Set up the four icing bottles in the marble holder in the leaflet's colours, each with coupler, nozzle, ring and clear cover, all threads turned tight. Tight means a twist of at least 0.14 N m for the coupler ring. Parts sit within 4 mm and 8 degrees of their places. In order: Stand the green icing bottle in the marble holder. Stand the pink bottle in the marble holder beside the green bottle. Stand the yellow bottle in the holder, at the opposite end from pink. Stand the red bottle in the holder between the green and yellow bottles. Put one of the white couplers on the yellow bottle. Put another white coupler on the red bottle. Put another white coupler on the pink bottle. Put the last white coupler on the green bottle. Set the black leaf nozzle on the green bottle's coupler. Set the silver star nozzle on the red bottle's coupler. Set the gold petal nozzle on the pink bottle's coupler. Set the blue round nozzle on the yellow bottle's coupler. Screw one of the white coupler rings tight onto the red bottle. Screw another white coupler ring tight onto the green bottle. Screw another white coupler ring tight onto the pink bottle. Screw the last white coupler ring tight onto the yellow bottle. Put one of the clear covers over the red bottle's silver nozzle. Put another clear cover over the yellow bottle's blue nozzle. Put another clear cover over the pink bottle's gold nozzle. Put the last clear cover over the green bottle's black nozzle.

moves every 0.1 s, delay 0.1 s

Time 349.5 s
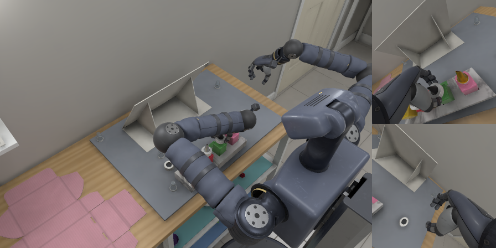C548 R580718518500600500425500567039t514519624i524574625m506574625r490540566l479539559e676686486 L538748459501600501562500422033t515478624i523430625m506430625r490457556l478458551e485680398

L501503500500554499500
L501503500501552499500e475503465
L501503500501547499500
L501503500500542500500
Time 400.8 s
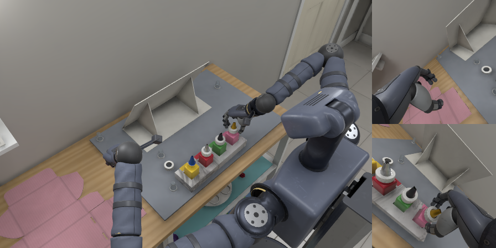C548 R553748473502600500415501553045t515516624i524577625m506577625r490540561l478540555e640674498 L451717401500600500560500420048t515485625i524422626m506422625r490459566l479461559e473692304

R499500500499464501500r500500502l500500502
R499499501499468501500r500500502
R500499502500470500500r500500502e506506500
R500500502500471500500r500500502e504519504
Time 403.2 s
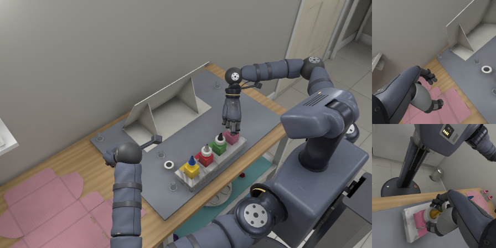C548 R553748473500600500493500400037t514519624i524570626m507571625r490540566l478539559e627691502 L451718401500600500560500420048t515485625i524422626m506422625r490459566l479461559e473692304

R501501501500545500500t502519496i499493498m499495498r500500497l501500498e540496496
R501500501500550500500t503529492i499487496m499490496
R501500500500550501500t503528492i498485496m499487496r500500497l501501497e538488491
R500499500500545501500i498484496m500486495r500500497
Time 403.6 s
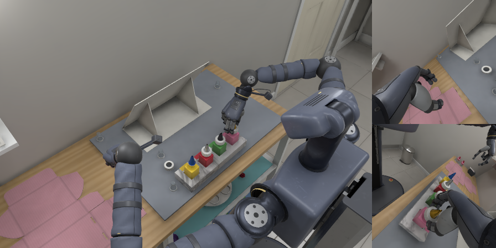C548 R553748474501600500433501426033t515523624i524570625m506572625r490540563l479539557e642689501 L451718401500600500560500420048t515485625i524422626m506422625r490459566l479461559e473692304

R500499500500539500500r500500497l500500498e519485493
R500500500501535500500r500500497l500500498
R501500500501534500500m499487496r500500497l500500498
R501500499500534500500e505508500
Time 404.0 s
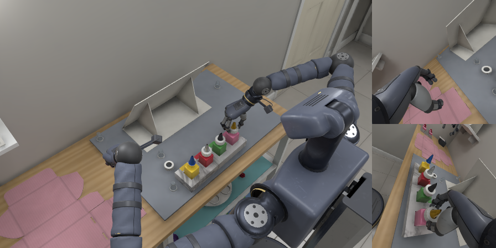C548 R553748473501600501403501475033t515522624i525570625m507571625r490540560l479540554e651683498 L451718401500600500560500420048t515485625i524422626m506422625r490459566l479461559e473692304

R500500500500535500500r500501498l500501498e499515503
R500500501500538500500
R500500500500540500500
R499500500500544500500r500501499l500501498
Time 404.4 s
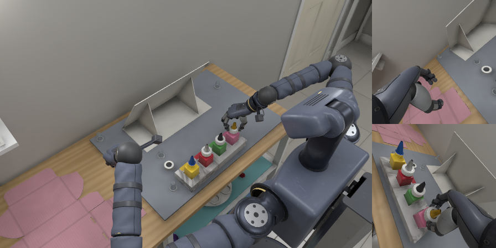C548 R553748473500600500407500537033t514522624i525569625m506571625r490541558l478541552e648686499 L451718401500600500560500420048t515485625i524422626m506422625r490459566l479461559e473692304

R499500500500548500500
R500500500501552500500e440493506
R500500500501553499500r499501499
R499500500500553499500e435494496
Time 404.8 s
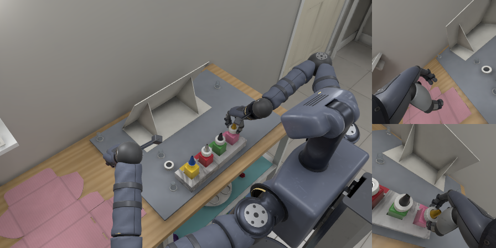C548 R553749474499600500458500591033t514522624i525569625m506571625r490542556l478542551e625685502 L451718401500600500560500420048t515485625i524422626m506422625r490459566l479461559e473692304

R499500499500552499500e442480491
R501500499500547498500e450467484
R501499499500537498500e465468484
R500499500500524499500e478477487
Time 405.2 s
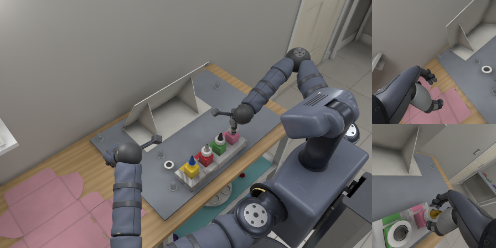C548 R553749473500600500519500598033t514522624i525569625m506571625r490542556l478542550e608677498 L451718401500600500560500420048t515485625i524422626m506422625r490459566l479461559e473692304

R500499500500511500500
hold
hold
hold
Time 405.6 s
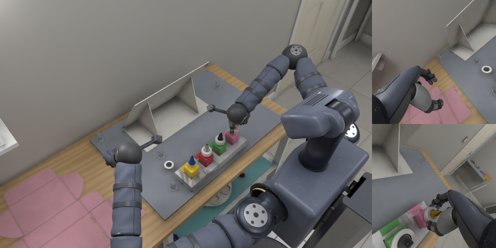C548 R553749473500600500534500594033t514522624i525569625m506571625r490542556l478542550e603672495 L451718401500600500560500420048t515485625i524422626m506422625r490459566l479461559e473692304

Rt502517496i498491498m500492497
R501500500500498500500t500503500i500498500m500499500
R501500500500490500500t500499500i500501500m500501500
R500499500500480500500t500498500i500502500m500502500
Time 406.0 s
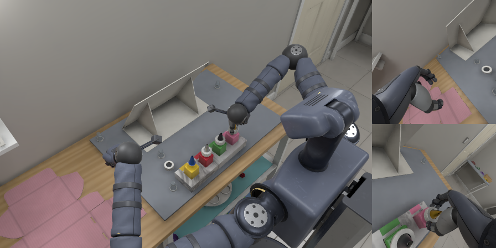C548 R553749473500600500531500595035t514521624i525570626m506572625r490542556l478542550e603672495 L451718401500600500560500420048t515485625i524422626m506422625r490459566l479461559e473692304

R501500500500467500500t500497500i500503500m500504500e523494504
R501500500500455500500t500495500i500506500m500505500r500499501l500499501
R501500500500449500500t500496500m500503500r500497503l501497503
R501500500500447500500t500499500r500499506l500499504e559504506
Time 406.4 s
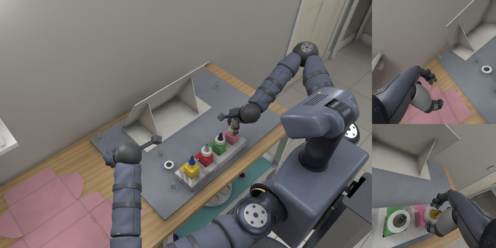C548 R553749473500600500467500594046t515516624i525576626m506577625r490541557l478540552e619671498 L451718401500600500560500420048t515485625i524422626m506422625r490459566l479461559e473692304

R501500500500447500500i499501500r500499505l500499503
R500499500500448500500l501499505e561509499
R500499500500452501500r500500502l501499504
R500500500499457501500r500500502l501500504e536499493
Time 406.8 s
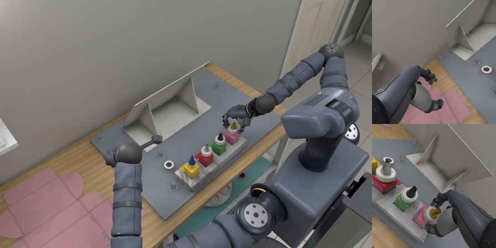C548 R553749473501600501414501552046t515516624i524577626m506577625r490540562l479539557e638673498 L451717401500600500560500420048t515485625i524422626m506422625r490459566l479461559e473692304

R500500500499461500500r500500502
R499499501499466501500r500500502
R499499501499471501500r500500502
R500499501500472500500e505511502
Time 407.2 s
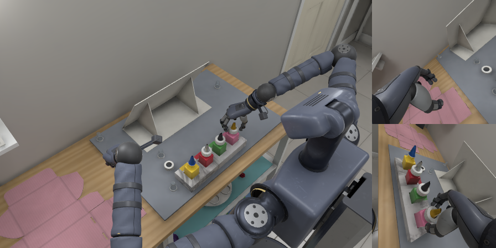C548 R553749473501600500400501498046t515516624i524577626m506577625r490540565l479539560e648672496 L451718401500600500560500420048t515485625i524422626m506422625r490459566l479461559e473692304

R500500501500470500500e503525506
R500500501500468500500e501532508
R500500500500467501500e497533508
R500500500500463500500e487534509
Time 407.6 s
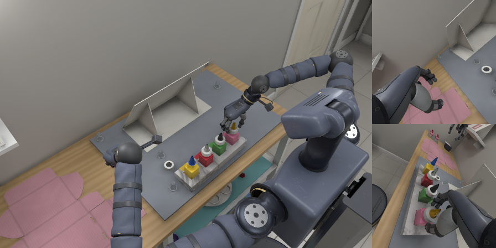C548 R553748474501600501411501454046t515516624i524577626m506577625r490540566l479539560e649680498 L451718401500600500560500420048t515485625i524422626m506422625r490459566l479461559e473692304

R500500500500455500500
R500501500499449500500
R499500500500448500500
R499500500500454500500e459502503
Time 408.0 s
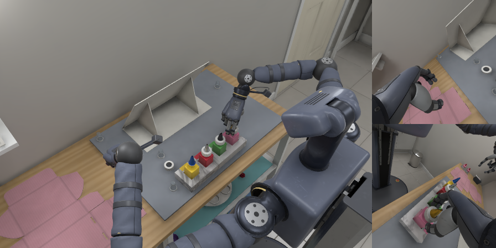C548 R553749474500600500470500405046t515516624i524577626m506577625r490540566l479539560e635692502 L451718401500600500560500420048t515485625i524422626m506422625r490459566l479461559e473691304

R500500499500466500500 Le500501501
R500499500501480500500
R500499500501491500500
hold
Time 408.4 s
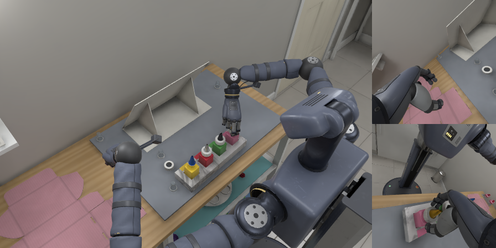C548 R553748473500600500505500400046t515516624i524577626m506577625r490540566l479539560e625691502 L451718401500600500560500420048t515485625i524422626m506422625r490459566l479461559e473691304

hold
hold
Rt500505500i500495500m500495500
R500500500500501500500
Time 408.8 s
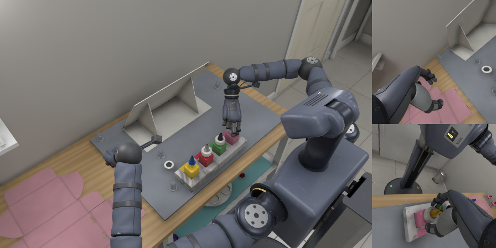C548 R553749473500600500505500400045t515516624i524577626m506577625r490540566l479539560e625691502 L451718401500600500560500420048t515485625i524422626m506422625r490459566l479461559e473691304

Rt500505500i500495500m500495500
R501500501500503499500t500501500i500495500m500495500
R501500500500510499500t500499500i500497500m501500500
R500500500500519500500t501511498i500495499m500496499r500500499l500500499
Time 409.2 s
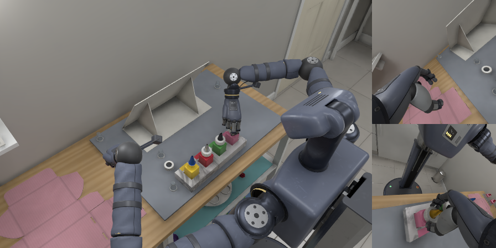C548 R553748473501600500500500400037t514519625i524571626m506571625r490540566l479539560e625691502 L451718401500600500560500420048t515485625i524422626m506422625r490459566l479461559e473691304

R500500501501533501500t503523495i499492498m500492497r500500497l500500497
R501500501501546500500i499491498m499491497
R501500500500550500500t503521495i498490498m500491497r500500497l501500497e543495494
R501500499500550501500t503524493i498487497m500488496r500500497
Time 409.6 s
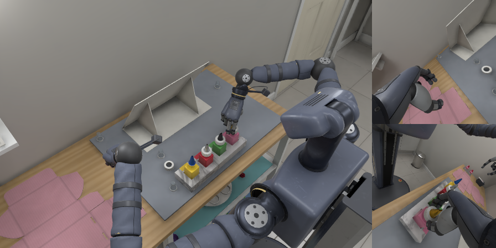C548 R553749474501600501440501420034t514522624i524571626m506571625r490540563l479539557e642691501 L451718401500600500560500420048t515485625i524422626m506422625r490459566l479461559e473691304

R500500499500545501500t504527492i498486496m500487496l501501498e530487492
R500500500500538501500r500500497l500501498
R500500500500535500500l500500498
R500500499500535500500r500501497l500500498e506487496
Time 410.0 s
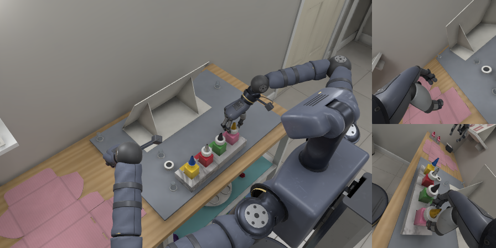C548 R553749474501600500407501463033t515523624i524571625m506571625r490540560l479540554e650687499 L451718401500600500560500420048t515485625i524422626m506422625r490459566l479461559e473691304

R500500499500534500500
R500500499500534500500
R500500500501537500500r500501498l500501499
R500500500501539500500e478495505
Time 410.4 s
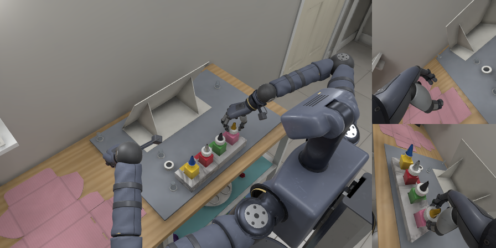C548 R553749473501600500401501515033t515523624i524571625m506570625r490541558l479540553e651683498 L451718401500600500560500420048t515485625i524422626m506422625r490459566l479461559e473692304

R499500500500542500500
R499500500500547500500r500502499l500501499
R499500500501551500500e440493505
R499500500501553499500
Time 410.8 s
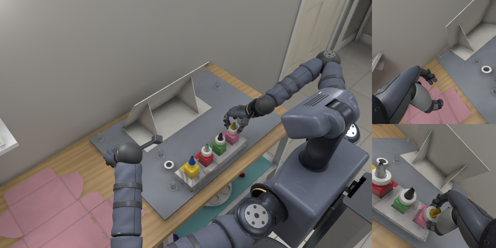C548 R553749473500600499431500573033t515523624i524571625m506570625r490542556l478542551e638682501 L451718401500600500560500420048t515485625i524422626m506422625r490459566l479461559e473692304

R499500500501554499500e435497497
R500500500501553499500e441488491
R500500500501549499500e449478485
R500500500500538499500e465476485
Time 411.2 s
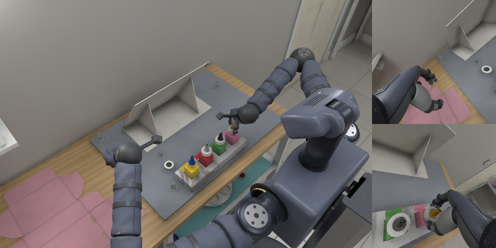C548 R553749473499600500503500600033t515523624i524571625m506570625r490543556l478542551e613678499 L451718401500600500560500420048t515485625i524422626m506422625r490459566l479461559e473691304

R500500500500525499500e478482488
R500500500500512499500
R501500500500504499500
hold
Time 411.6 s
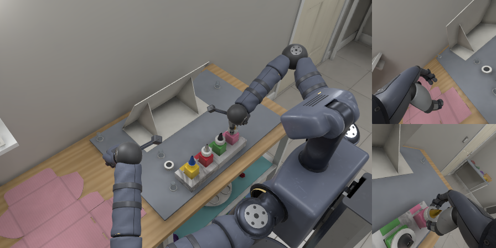C548 R553749473500600500534500594033t515523624i524571625m506570625r490543556l478542551e602671494 L451718401500600500560500420048t515485625i524422626m506422625r490459566l479461559e473691304

hold
Rt502518495i499491498m500492497
R500500500500498500500t500504499i500498499m500498499
R500500501500490500500t500499500i500501500m500501500
R500500501500480500500t500498500i500502500m500502500
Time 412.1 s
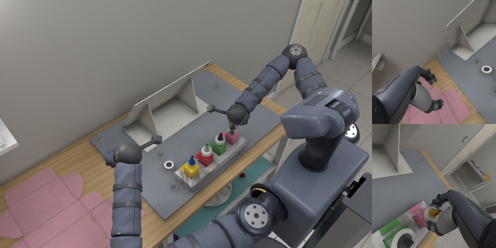C548 R553749473500600500531500595035t515521624i524572625m506571625r490543556l478542551e603671495 L451718401500600500560500420048t515485625i524422626m506422625r490459566l479461559e473691304

R500500500500466500500t500497500i500503500m500503500e523493504
R500500500500454500500t500495500i500505500m500505500r500499501l500500501
R501499500500449500500t500496500m500505500r500498504l501498503
R502500500500448500500t500498500i500502500m500503500l501497504e557503506
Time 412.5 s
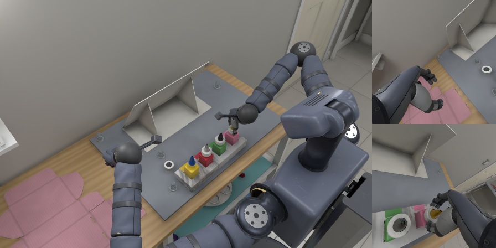C548 R552749474500600500485500599042t515518624i524575625m506575625r490543556l478542551e613669497 L451718401500600500560500420048t515485625i524422626m506422625r490459566l479461559e473691304

R501500500500448500500r500499506l500499504
R500500499500448500500r500499505l500500503
R500500500500452501500r500499504l500500502e550507495
R501500501499457501500l500500502e535495491
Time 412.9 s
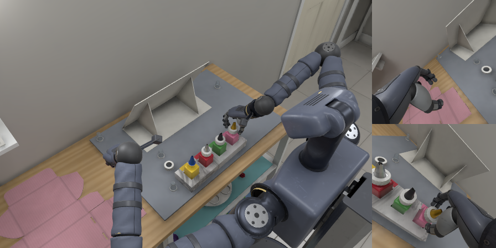C548 R553749473502600501419501559047t515516624i524577625m506578625r490540563l478540556e637672498 L451718401500600500560500420048t515485625i524422626m506422625r490459566l479461559e473691304

R500499500499462500500r500500502
R499499500499468500500l500500502
R499499501499471500500l501499502e508500499
R500499502500472501500e507513502
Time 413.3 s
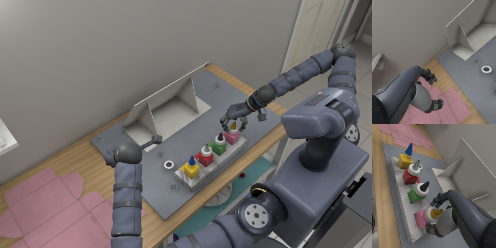C548 R553749473501600501400501504047t515516624i524577625m506578625r490540565l478540558e647670496 L451718401500600500560500420048t515485625i524422626m506422625r490459566l479461559e473691304

R500500502500472501500e506525506
R500501501500470500500e501532508
R500501500499468500500e495532508
R500500500499464500500e490532508
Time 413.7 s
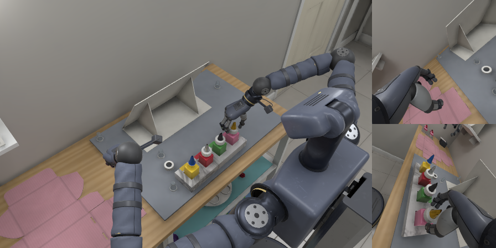C548 R553749474500600501408501462047t515516624i524577625m506578625r490540566l479539560e649679498 L451718401500600500560500420048t515485625i524422626m506422625r490459566l479461559e473691304

R500500500500456500500e478528509
R500500500500450500500
R500500499500448500500
R499500499500453500500
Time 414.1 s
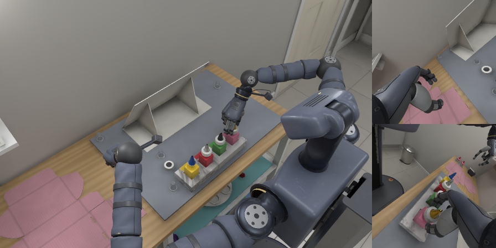C548 R553749474500600500449500414047t515516624i524577625m506578625r490540566l479539560e640690501 L451717401500600500560500420048t515485625i524422626m506422625r490459566l479461559e473692304

R499500500500464499500e466500502
R500500500501476499500
R501500500501489500500
hold
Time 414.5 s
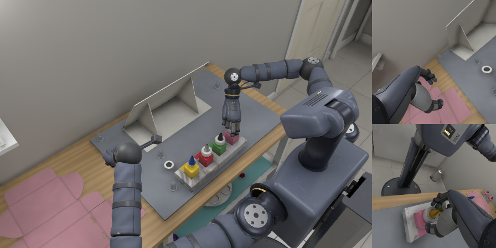C548 R553749473500600500502500400047t515516624i524577625m506578625r490540566l479539560e626691502 L451718401500600500560500420048t515485625i524422626m506422625r490459566l479461559e473691304

hold
hold
Rt500505500i500495500m500495500
hold
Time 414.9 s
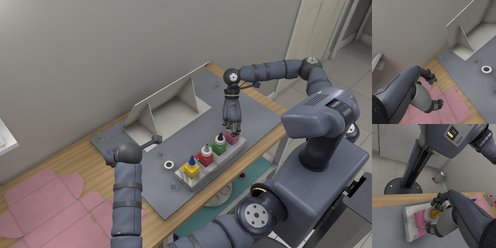C548 R553749474500600500504500400044t515517624i524576625m506577625r490540566l479539560e625691502 L451718401500600500560500420048t515485625i524422626m506422625r490459566l479461559e473691304

R500500500500501500500t500505500i500495500m500495500
R500500500500503500500t500504500i500495500m500495500
R500500500500510500500t500499500i499500500m500495500
R500500500500519500500t501505499i499498499m500498499
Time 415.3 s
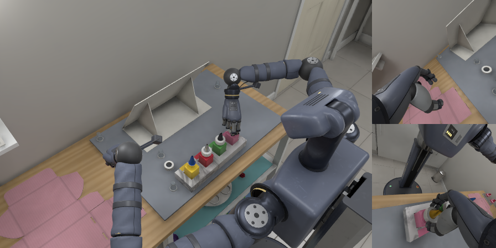C548 R553749473500600500500500400037t514520625i524572625m506572625r490540566l479539560e626692502 L451718401500600500560500420048t515485625i524422626m506422625r490459566l479461559e473691304

R501501500500533500500t502517496i499493498m500494497r500501498l500501498e530496498
R501501500500545500500t502522495i499490498m500493497r500500497l501500497
R501500500500550500500t503522494i499490498m500492497l501500497
R501500500500550501500t504525493i499487497m499489497r499500497l501500497e538490492
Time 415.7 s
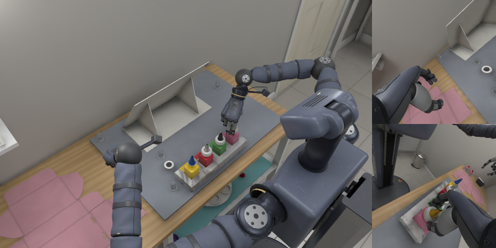C548 R553749474501600500440501420033t514523624i524571625m507571624r491540563l479539557e642690501 L451718401500600500560500420048t515485625i524422626m506422625r490459566l479461559e473692304

R500500499500545501500t504526493r499500497
R500500499500539501500i498486497r500500497l500500498e519485493
R500500500501536500500m500489496r500501497l500500498
R501500499501534500500
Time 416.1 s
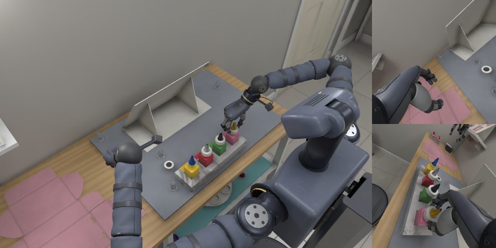C548 R553749474501600500407501464033t513523624i524571625m506571625r490540560l479539554e650686499 L451718401500600500560500420048t515485625i524422626m506422625r490459566l479461559e473691304

R501500499500534500500t505525492r500501497l500501498e503508499
R501500500500534500500e499517502
R500501500500537500500
R500501500501541500500r500501499l500501499
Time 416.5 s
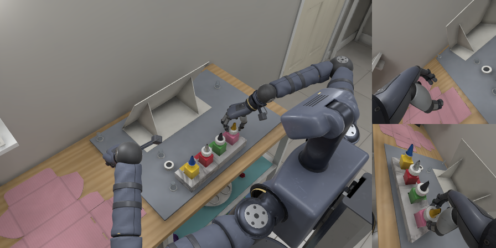C548 R553749473501600500401501515032t514523624i524572625m506570625r490541557l479540552e652687498 L451717401500600500560500420048t515485625i524422626m506422625r490459566l479461559e473692304

R500500500501544500500
R499500500500548499500e450495508
R499500500500552499500r499501499l500501499
R499500500501553499500e435496503
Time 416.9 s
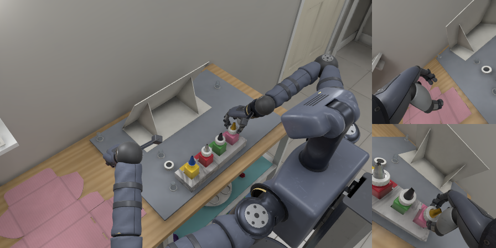C548 R553749474500600499441500581033t515523624i524572625m506570625r490542556l478541551e632687502 L451718401500600500560500420048t515485625i524422626m506422625r490459566l479461559e473691304

R500500499501553499500e436492497
R500501499500552499500e439475488
R500500499500547498500e450463484
R500500500501537498500e463468484
